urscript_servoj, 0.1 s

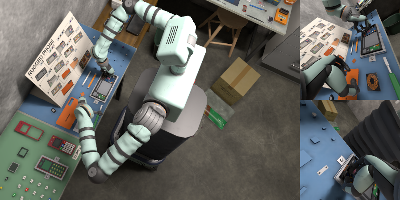R joints 84 31 -106 91 129 -64 -99, 366 -52 817, 25 11 -96, -97 7 -24, 5, tips 15 26 90, 15 50 92, 6 36 58. L joints 24 65 -45 123 -141 55 173, 374 196 863, -1 0 -100, -65 76 0, 14, tips 14 -21 91, 14 -58 92, 5 -36 62. Torso joints 295. Base. Camera 80 625 2297, -1 -40 -92, -91 -38 17
servoj([1.4657, 0.5385, -1.8586, 1.5864, 2.2518, -1.1139, -1.7227]) # right
rq_move(240) # right
set_thumb([0.015, 0.026, 0.090]) # right
set_index([0.015, 0.050, 0.092]) # right
set_middle([0.006, 0.036, 0.058]) # right
servoj([0.4189, 1.1313, -0.7768, 2.1495, -2.4683, 0.9665, 3.0168]) # left
rq_move(211) # left
set_thumb([0.014, -0.021, 0.091]) # left
set_index([0.014, -0.058, 0.092]) # left
set_middle([0.005, -0.036, 0.062]) # left
set_torso([0.295])
set_base([0.000, 0.000, 0.0000])

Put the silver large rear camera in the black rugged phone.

rq_move(255) # right
set_thumb([0.015, 0.029, 0.089]) # right
set_index([0.016, 0.047, 0.091]) # right
servoj([0.4195, 1.1311, -0.7772, 2.1496, -2.4689, 0.9675, 3.0170]) # left
rq_move(212) # left
set_base([0.000, 0.000, 0.0003])
